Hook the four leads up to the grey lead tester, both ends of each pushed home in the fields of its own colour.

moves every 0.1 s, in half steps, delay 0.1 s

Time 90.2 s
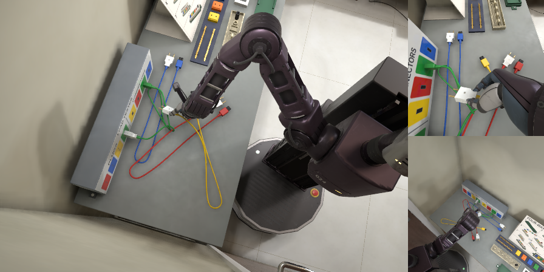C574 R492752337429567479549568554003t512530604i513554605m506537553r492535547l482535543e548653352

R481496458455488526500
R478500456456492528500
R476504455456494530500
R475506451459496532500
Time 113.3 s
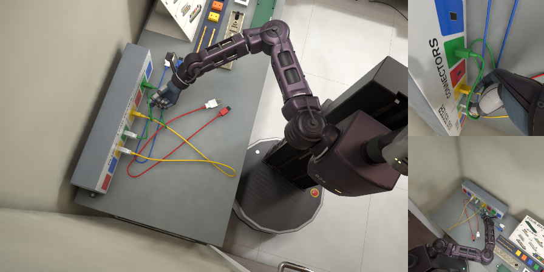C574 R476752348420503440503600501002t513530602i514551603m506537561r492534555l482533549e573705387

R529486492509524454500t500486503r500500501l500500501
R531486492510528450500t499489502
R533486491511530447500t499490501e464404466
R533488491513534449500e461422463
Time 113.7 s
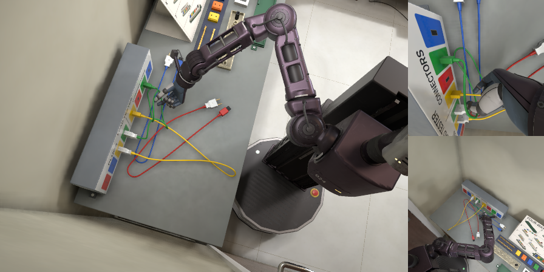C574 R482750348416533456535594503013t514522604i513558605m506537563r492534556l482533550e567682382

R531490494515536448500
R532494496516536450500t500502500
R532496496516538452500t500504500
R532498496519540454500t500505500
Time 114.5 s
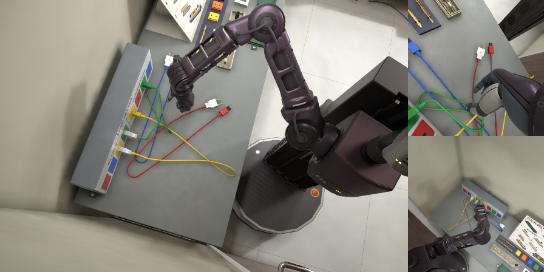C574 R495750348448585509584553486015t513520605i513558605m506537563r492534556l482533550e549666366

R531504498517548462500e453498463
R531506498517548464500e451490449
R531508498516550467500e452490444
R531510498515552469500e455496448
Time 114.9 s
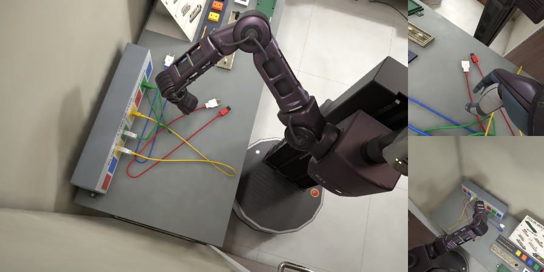C574 R502751349478592532586534462015t513520605i513558605m506537563r492534556l482533550e540664356

R531510500511556470500e459504455
R530512503509556473500e464510466
R530514504506558476500
R528516505505556478500
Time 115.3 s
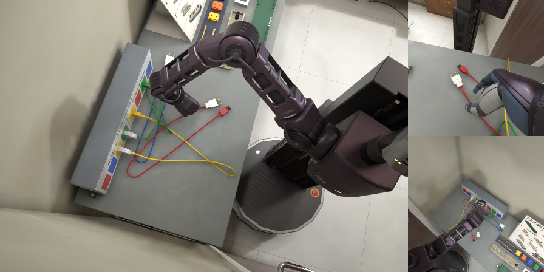C574 R509754350512590541571521433015t513520605i513558605m506537563r492534556l482533550e533666350

R528516505501554479500
R524516504498548484500
R519516503496540486500
R517520502497530490500
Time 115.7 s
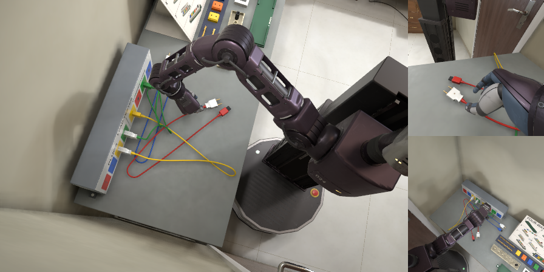C574 R515757351537587532545513412015t513520605i513558605m506537563r492534556l482533550e532671352

R519526501499516496500
R516524500499506498500
R510514497
R503504497500500500500
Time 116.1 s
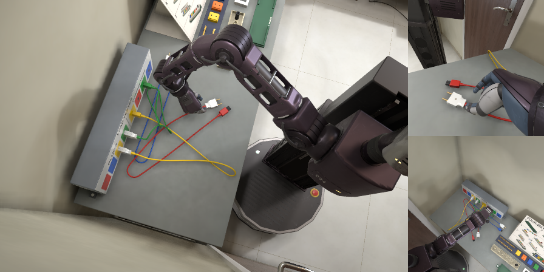C574 R518762351544586527536511407015t513520605i513558605m506537563r492534556l482533550e531673354

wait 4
R500498500
hold
R502500499
hold
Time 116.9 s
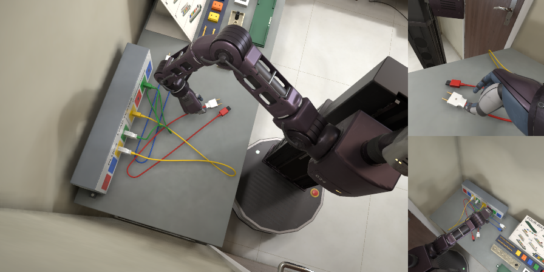C574 R518762351543586527536511407015t513520605i513558605m506537563r492534556l482533550e531673354

hold
hold
R512518505
R521536511501502502500
R524542512
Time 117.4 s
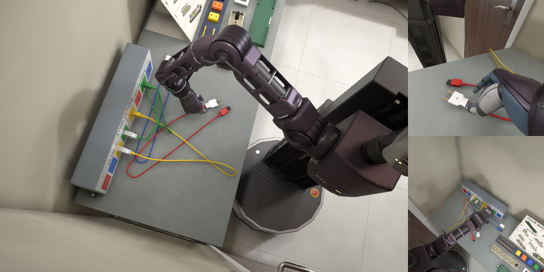C574 R520766352543586527536511407015t513520605i513558605m506537563r492534556l482533550e531675355

R519536509
R514526507
R511516503
R506508500
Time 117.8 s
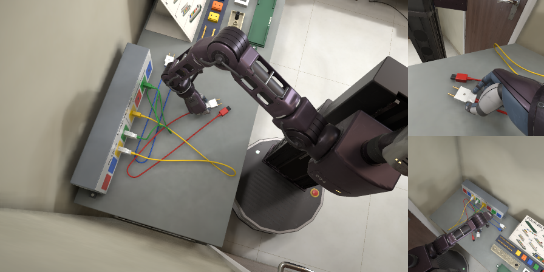C574 R523771354543586527535511407015t513520605i513558605m506537563r492534556l482533550e530678356

hold
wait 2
Rt500506500i500496500
hold
Ri500496500
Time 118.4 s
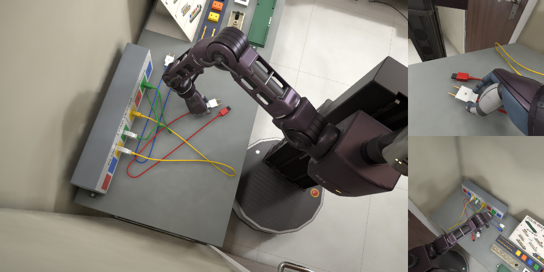C574 R523772354543586527535511407012t513523605i513556605m506537563r492534556l482533550e530678356

Rt500506500i500495500
Rt501507498i501494498m500500499
Rt501516494i502485495m500500497r500500498l501500498
Rt502518493i503483494
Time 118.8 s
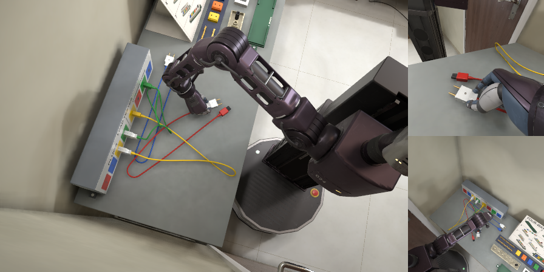C574 R523772354543586527535511407006t513526605i513554605m506537562r492534555l482533549e530678356

Ri503483494m500500497r500500497
R504490491m500500497l501500498
R508472477r500500498
R512452460m500500497r500500498l500500498
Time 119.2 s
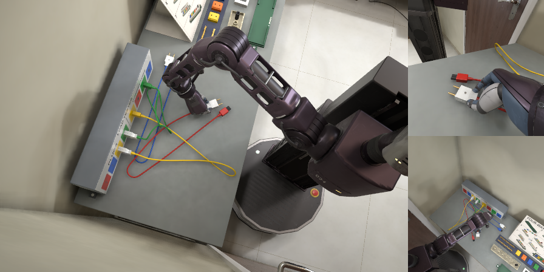C574 R524770352543586527535511407005t513528604i514554605m506537558r492534552l483533547e531676355

R514436443
R512426427500508494500m500500497r500500498l500500498
R503424418503526481500t502519493i503479492r500500498
R496428416506540469500t502523490i503476489m500500498r500500498l500501498
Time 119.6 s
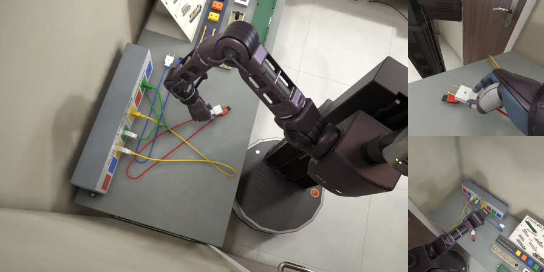C574 R526756339549584524529511405005t513528604i515553605m506537555r492534550l482533545e534665351

R489438420509550464500t503526488i503473487m500501498r500501498
R484446426509552464500t504530486i501470484
R483452428507554463500t506532483i503467481l500501499
R482458432503554464500t507534481i505467480r500501499
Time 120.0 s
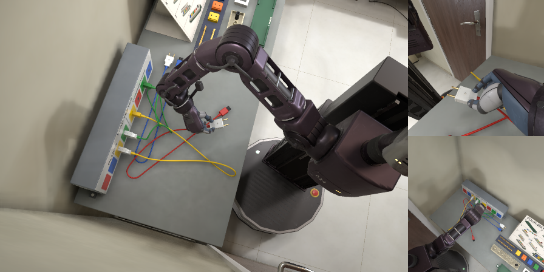C574 R524744323573567508498513401005t511528604i514552605m506538553r492534548l482534544e533663346

R481464435503556464500e498508507
R477468438501556465500e506512521
R478470442499556465500e511516532
R477474444499556465500r499501499e509512525
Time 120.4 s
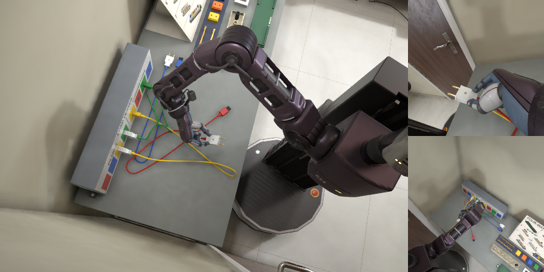C574 R520736310585547477465519408004t512528604i514552605m506538553r492535548l482535543e533664348

R476476442499554465500
R474480443497554466500
R473482445497556466500
R474486449495556464500
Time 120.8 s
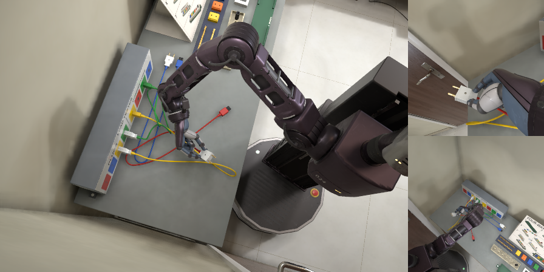C574 R514731298579526445439530427004t512528604i514552605m506538553r491536547l482535543e534664350

R475488451493554465500
R473490451493554465500
R471492452493554465500
R471496454493554465500
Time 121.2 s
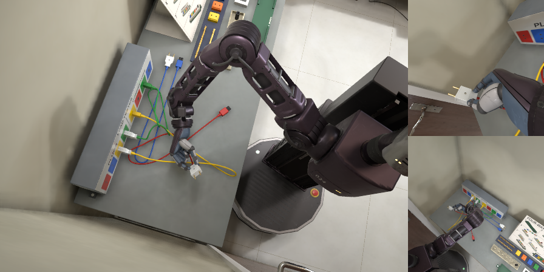C574 R507729287557505418425544451004t512528604i514552605m506538553r491536547l482535543e536664351

R471500454490552463500t508534482i507467481
R470502456490552463500
R466502457488552462500
R466506459488552462500
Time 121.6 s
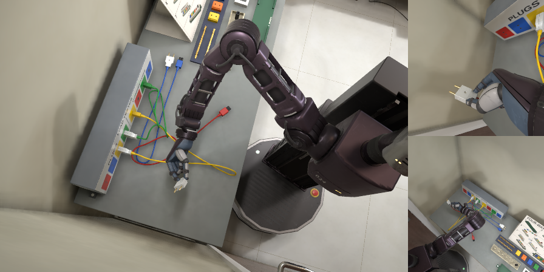C574 R500728278524488404425561474004t517528604i513552605m506538553r491536547l482535543e536667355

R465510462487552460500t502533482e486532508
R464514464489550459500e478526494
R460518467489548457500e472520480
R457522470486548456500t499533482e467514467
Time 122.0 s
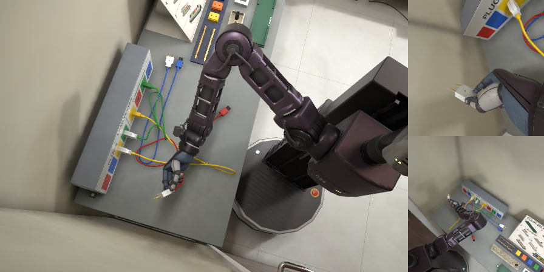C574 R491731271486478403439579491004t518529604i513552605m506538553r491536547l482535543e532673354

R456528474486548456500e465512460
R453534479488546454500e465516462
R449538487487544452500e468512457
R445546494487544452500e469502446
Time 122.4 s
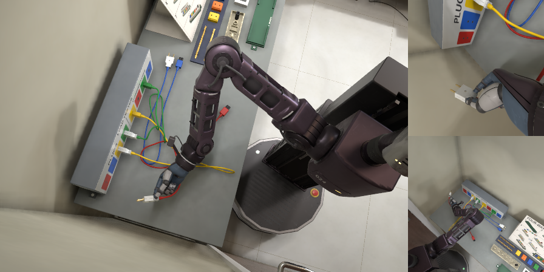C574 R480737268450480416466594498004t517529604i513552605m506538553r491536547l482535543e525676346

R442556501487542452500e471498437
R442562509489534457500t499532482i507466480e475504445
R441566520491526467500e477524467
R448566528496516478500
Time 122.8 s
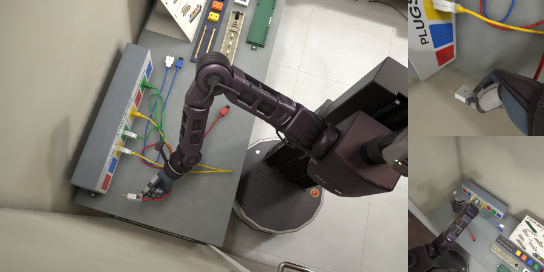C574 R467750270427492432493600495004t515529604i513553605m506538553r491536547l482535543e519678336

R453564533499508488500
R463554533
R474544528t502527488i505472486
R484528519t502519493i503479491m500500499r500501499l500501499
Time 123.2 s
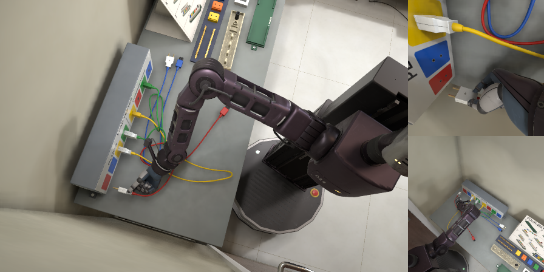C574 R459762276425495434499600495004t511528604i513552605m506538553r491536547l482535543e517689340

R492512508t503514495i503483493
R496502501t504515495i500483493
Rt507515495
hold
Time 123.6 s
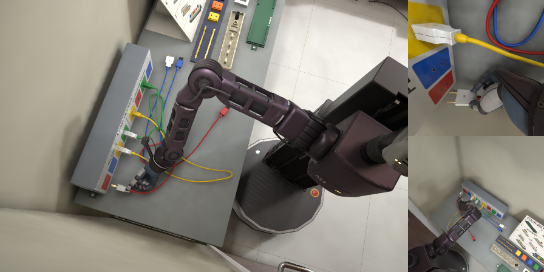C574 R457763278425496434499600495006t509527604i514552605m506538552r491537546l481536542e517692342

Rt507517494i502485494m500500501l500499501
hold
hold
hold
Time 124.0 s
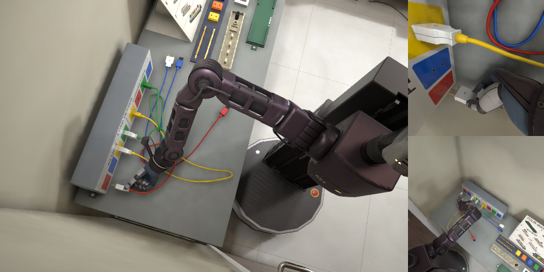C574 R457763278425496434499600495006t514527604i514552605m506538553r491537546l481535543e517692342

R495496503499504498500t501517494
R488496509497508497500
R486496508
R487498506
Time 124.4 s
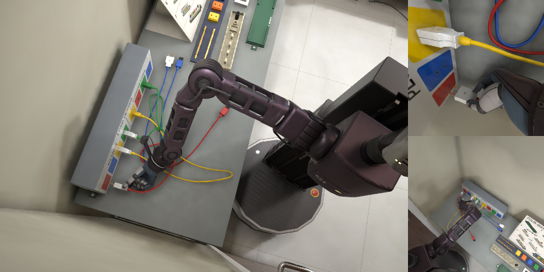C574 R455763279422496437500600494006t513527604i514552605m506538553r491537546l481535543e517692342

R488498503
R490500503
R492500502
R492498502
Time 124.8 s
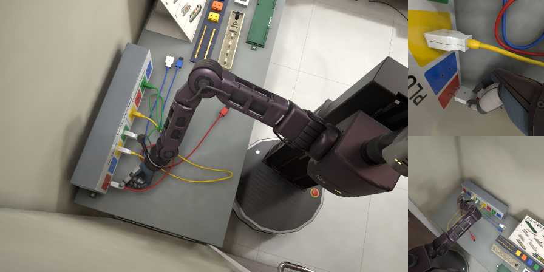C574 R453763280422496437500600494006t513527604i514552605m506538553r491537546l481535543e517693342

hold
R498498501500502500500
Rt503520492i503480492r500500501l501500500
Rt503518493i503482493
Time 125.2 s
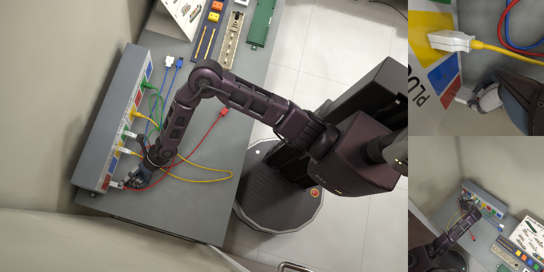C574 R452763280422496437500600494006t513527604i513552605m506538553r491537546l481535543e517693342

Rt504522492i504479491
R494498502t504525490i504476489
R485498504t504526489i505475488
R477498508t505527488i505473487
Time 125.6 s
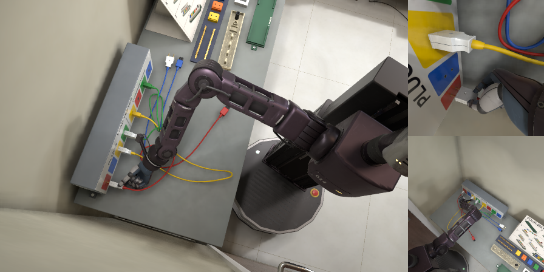C574 R452763280422496437500600494005t511528604i513553605m506538553r491537547l482535543e517693342

R473498509
R475498507i505474487
R473494507t507526489i505474488
R471494508501502502500t506526488i505475488
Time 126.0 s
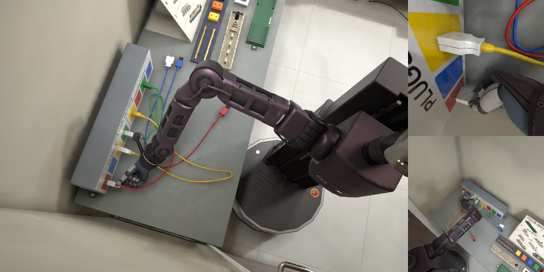C574 R450763281423497437501600494005t510529604i513553605m506538553r491537547l482535543e517696343

R469494508
R469496506t506524489
hold
hold
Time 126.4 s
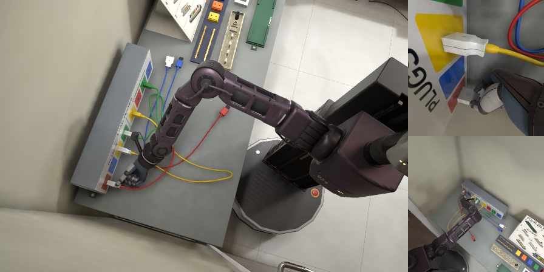C574 R449763281423497436502600494005t507530603i512555605m506538553r491537547l482535543e517696343

R472496505
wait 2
R480496503
R488498501
R495498497
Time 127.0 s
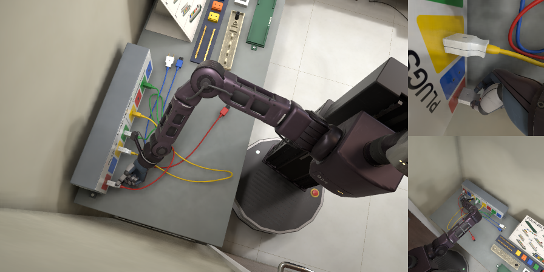C574 R449763282423497436502600494005t507530603i512556605m506538553r491537547l482535543e517696343

R501498496
R501498498
Ri505474489
hold
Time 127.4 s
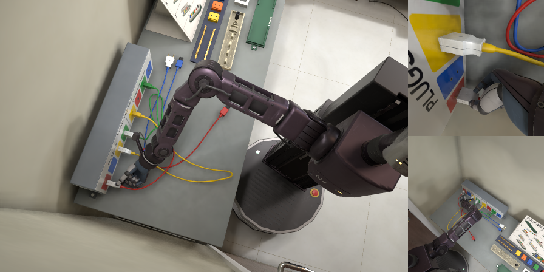C574 R449763281422497437501600493005t509529603i513554605m506538553r491537547l482535543e517694343

R498498499
hold
hold
R502500499500500500500
hold
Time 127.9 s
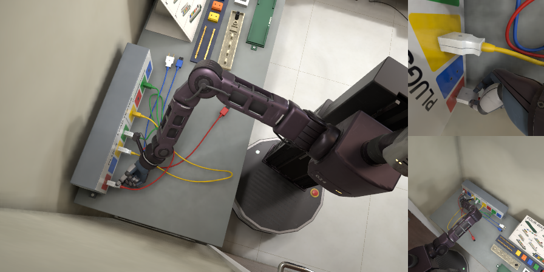C574 R450763281422496437500600494005t509529603i513554605m506538553r491537547l482535543e517694343

Rt504524489
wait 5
Rt502517494i503482494
Rt501505499i501495499
Rt500499500i500501500
Rt500497500i500503500
Rt501494500i500505500
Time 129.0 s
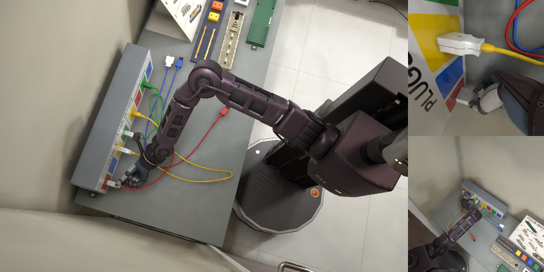C574 R450763281422497437501600494008t509527604i513556605m506538553r491537547l482535543e517694343

Rt502488500i500509500m500499504r500500501l500499501
Rt503490500i500507500m500500505r500497503l500498504
Rt502494500i500503500m500500505r500498506l500499503
Rm499500505r500499504
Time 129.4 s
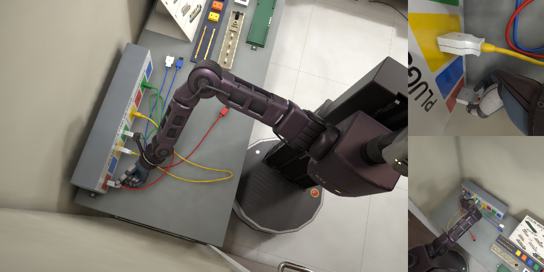C574 R450763281422496437501600494022t511516604i513564605m506538557r491535549l481533545e517694343

Ri500499500r500500502l501499503
R505498497m500499504r500500502
R514496492504500501500m500500501
R524496489506502500500m500500501l500500502e493466467
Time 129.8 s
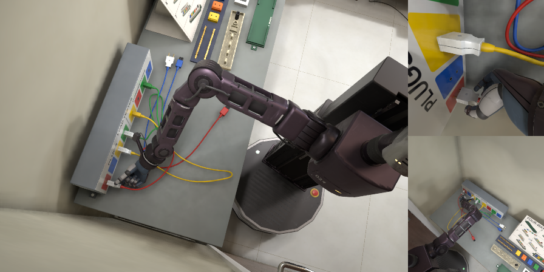C574 R450763281422497437501600494022t512516604i513563605m505537562r491534553l482532548e517693342

R526494489507504502500r500500502
R522490490506504500500
R511478495506502500500
R500470500m500500501
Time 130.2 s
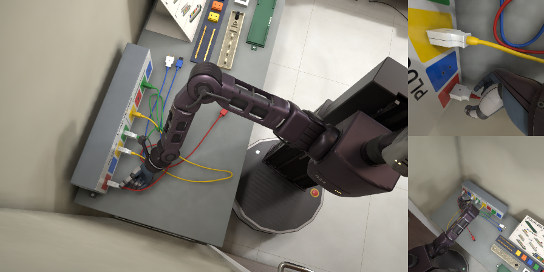C574 R454762279421499439500600499022t512516604i513563605m505537562r491534555l482533550e516685335

R486474504502500499500
R477484506
R473490507
R467490509i502496500l501501501
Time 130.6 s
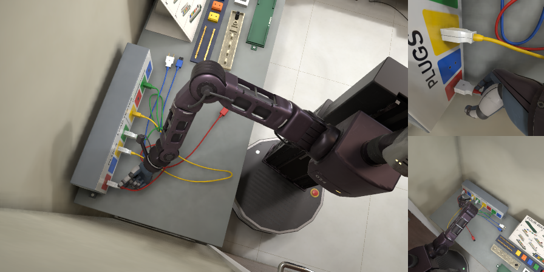C574 R453758279421501438502600500024t512516604i511567605m505537563r491534555l482533550e517683335

R463488510
R459488511i503491500r500499500
R459490509i504488500
R461490508i504484500
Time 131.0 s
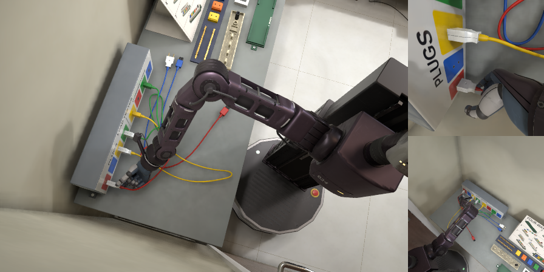C574 R452757280422503437505600500027t512516604i510573605m505537563r491534556l483534551e518684337

R461492508i505482500l500499499
Ri505479500
Ri505478499
Ri506477498
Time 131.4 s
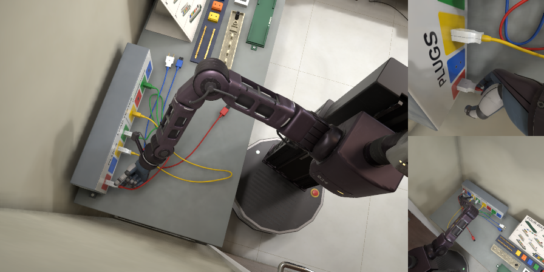C574 R451756280422504437506600499026t512516604i510571606m505537563r492533555l482533550e518683337

Ri506475497
Ri506474496
Ri506473496
Ri506472495
Ri506471494
Ri506470494
Ri507469493
Ri507468492
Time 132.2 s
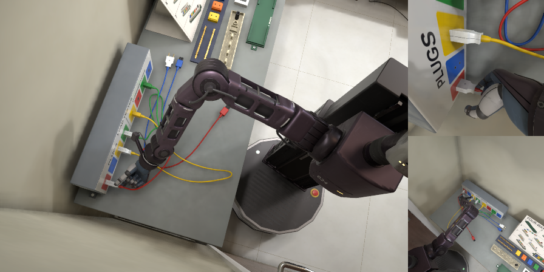C574 R451757280422504437506600500025t512516604i510569605m505537563r492533555l482533550e518684337

Ri506467492
R463490508502506514500i506466491
hold
hold
